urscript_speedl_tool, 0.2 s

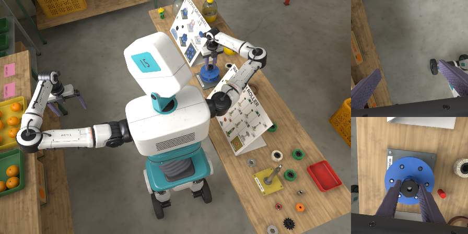R 160 1194 1098, 0 100 0, 95 0 30, 37. L -604 1074 721, 0 100 0, 96 0 29, 128. Base. Camera 1313, -4 85 52, 100 5 0

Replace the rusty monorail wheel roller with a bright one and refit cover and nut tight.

speedl(in_tool([0.000, 0.000, 0.000, 0.00, 0.00, -0.79]), a=5) # right
rq_move(161) # right
speedl(in_tool([0.000, 0.000, 0.000, 0.00, 0.00, 0.00]), a=5) # left
rq_move(0) # left
set_base([0.000, 0.000, 0.00])
